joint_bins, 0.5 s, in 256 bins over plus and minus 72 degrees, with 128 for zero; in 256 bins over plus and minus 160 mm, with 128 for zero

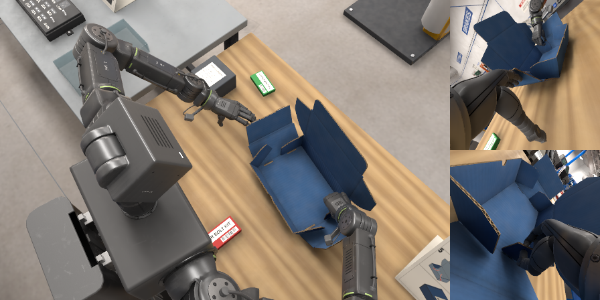R joints 54 43 -82 88 85 -39 -50, 506 -118 846, 18 -3 -98, 14 99 0, 0, tips 14 30 90, 17 41 90, 6 38 52, -9 36 47, -18 35 42. L joints 41 79 -86 110 -3 10 60, 406 260 882, 23 -27 -94, -60 72 -35, 81, tips 13 19 99, 18 -97 99, 3 -98 101, -10 -98 98, -22 -92 83. Torso joints 800. Base. Camera 84 -303 2034, 19 40 -90, 86 -51 -4

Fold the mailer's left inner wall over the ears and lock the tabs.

128 128 128 128 128 128 128 0 128 128 128 128 128 128 128 128 128 128 128 128 128 128 128 71 108 186 155 115 77 132 255 128 128 128 128 128 128 128 128 128 128 128 128 128 128 128 128 128 128 128
